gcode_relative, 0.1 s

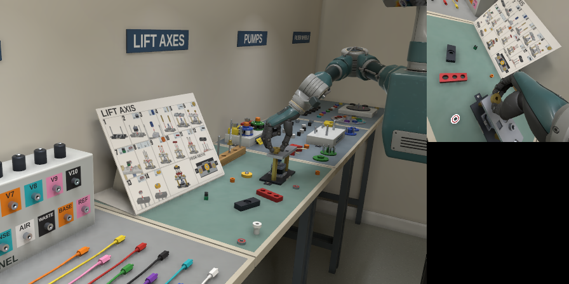R 432 -36 120, -2 -1 -100, 86 51 -2, 18, tips 12 31 124, 24 64 125, 6 65 125, -9 41 57, -21 41 52. Base. Camera -11 1234 504, 45 -85 -27, -87 -48 5

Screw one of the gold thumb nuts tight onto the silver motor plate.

G91 G1 X1.1 Y0.2 Z0.0 A-0.2 B0.1 C-10.5 S3.2
M100 (middle) 0.1 -1.3 -0.2
M100 (ring) -1.0 0.7 -0.4
M100 (little) -1.0 1.5 -1.6
